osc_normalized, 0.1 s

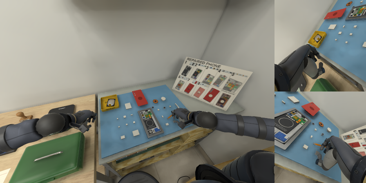R 371 -338 913, 5 0 -100, 100 5 5, 6, tips 18 32 106, 18 62 108, 6 44 74, -10 40 66, -21 39 59. L 440 168 969, 0 0 -100, -90 43 0, 6, tips 18 -32 106, 18 -61 108, 7 -43 74, -10 -40 66, -21 -39 59. Base. Camera 131 -20 1458, 71 -18 -68, -24 -97 0

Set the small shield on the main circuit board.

[0.000, 0.000, -0.025, 0.000, 0.000, 0.000, 0.87, 0.000, 0.000, 0.000, 0.000, 0.000, 0.000, 0.000, 0.000, 0.000, 0.000, 0.000, 0.000, 0.000, 0.000, 0.000, 0.000, 0.000, 0.000, 0.000, 0.000, 0.000, 0.87, 0.000, 0.000, 0.000, 0.000, 0.000, 0.000, 0.000, 0.000, 0.000, 0.000, 0.000, 0.000, 0.000, 0.000, 0.000, 0.000, 0.000, 0.000]
